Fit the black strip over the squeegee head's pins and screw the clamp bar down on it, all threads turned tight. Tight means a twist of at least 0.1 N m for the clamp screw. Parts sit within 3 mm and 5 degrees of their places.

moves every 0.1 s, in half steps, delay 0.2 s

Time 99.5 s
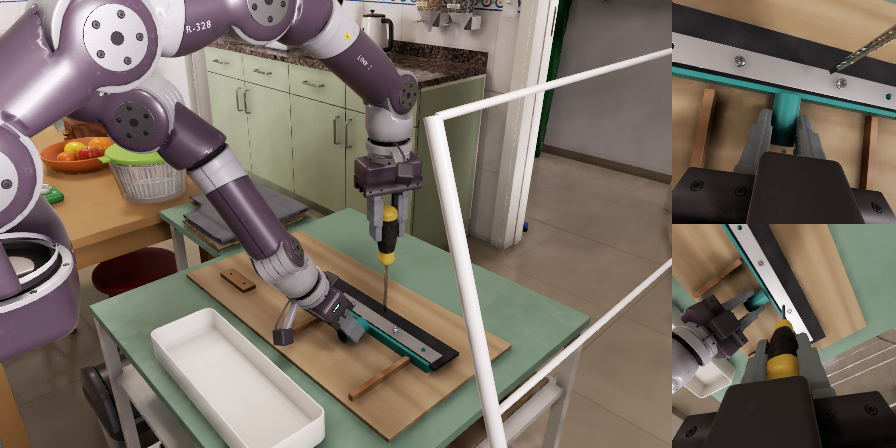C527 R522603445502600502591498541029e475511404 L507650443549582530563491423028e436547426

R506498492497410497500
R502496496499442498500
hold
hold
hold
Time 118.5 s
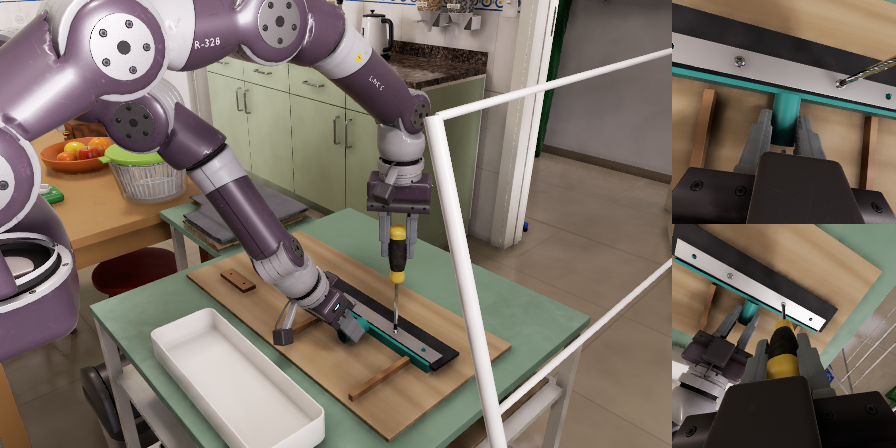C527 R525609441502600502595499470029e478516403 L507650443549582530563491423028e436548426

R496500501501616502500
R496500501501616502500
R496500501501616502500
R496500501501616502500
R497500503501616502500
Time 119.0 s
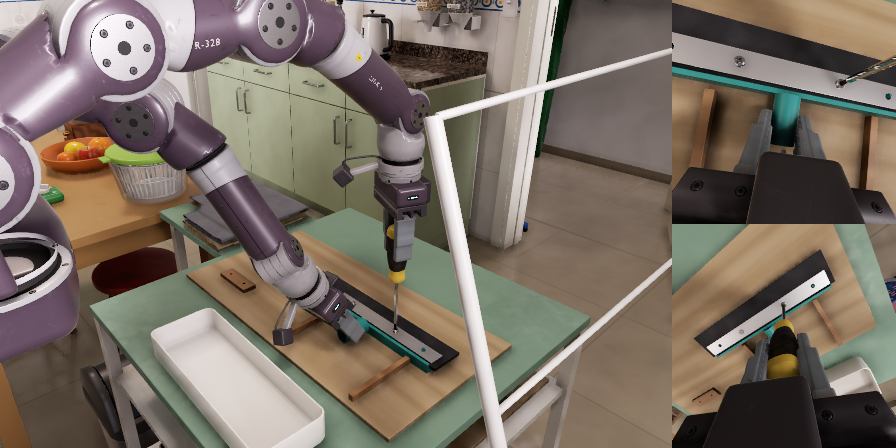C527 R525609442502600501518501402029e478516403 L507650443549582530563491423028e436547426

R498500501501616502500
R497500500501616502500
R497500500503616500500
R498500501500616500500
R498500501500616500500
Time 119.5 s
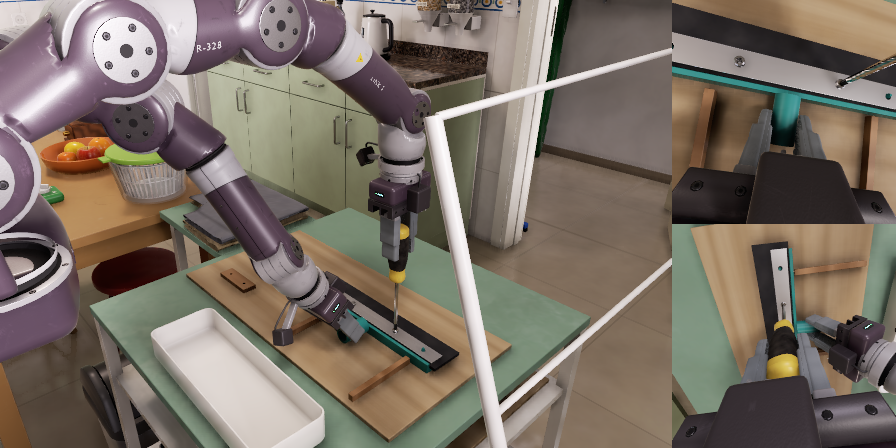C527 R525609442501600500421501438029e478517403 L507650443549582530563491423028e436548426

R498500501502618499500
R497500500502616499500
R497500500502608499500
R499500498500568500500
R498500501500524500500
